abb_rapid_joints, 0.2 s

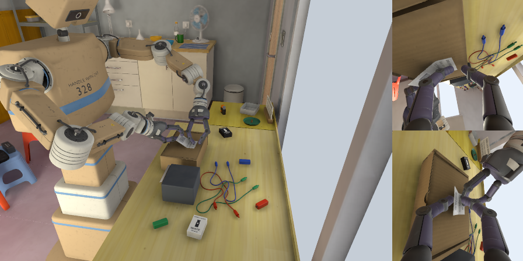R joints 66 32 -94 115 -10 -45 111, 452 -13 104, 62 59 -51, 66 -5 75, 14, tips 0 -15 146, 0 15 147. L joints 92 2 -122 48 -24 41 -34, 528 -11 87, 1 -64 -77, 96 -21 19, 13, tips 0 15 146, 0 -15 147. Torso joints 481. Base. Camera 671 -916 633, -14 87 -48, 99 16 0
T_ROB_R: MoveAbsJ [66.1,32.3,-94.2,115.1,-10.4,-45.0,110.9], vmax, fine, tool0;
T_ROB_R: g_MoveTo 13.6;
T_ROB_R: Set_thumb [0.0,-15.2,146.0];
T_ROB_R: Set_index [0.0,15.0,146.8];
T_ROB_L: MoveAbsJ [92.5,2.0,-122.0,47.9,-24.2,40.6,-33.5], vmax, fine, tool0;
T_ROB_L: g_MoveTo 13.3;
T_ROB_L: Set_thumb [0.0,14.9,146.3];
T_ROB_L: Set_index [0.0,-15.0,146.8];
Set_torso [481.0];
Set_base [0.0,0.0,0.0];

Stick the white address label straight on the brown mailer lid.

T_ROB_R: MoveAbsJ [66.1,32.4,-94.1,115.7,-10.6,-45.4,111.2], vmax, fine, tool0;
T_ROB_R: g_MoveTo 13.0;
T_ROB_R: Set_thumb [0.0,-14.7,145.2];
T_ROB_R: Set_index [0.0,15.1,146.7];
T_ROB_L: MoveAbsJ [92.0,1.8,-122.3,47.7,-24.2,40.0,-33.7], vmax, fine, tool0;
T_ROB_L: g_MoveTo 21.4;
T_ROB_L: Set_thumb [0.0,15.4,146.4];
T_ROB_L: Set_index [0.0,-23.4,149.7];
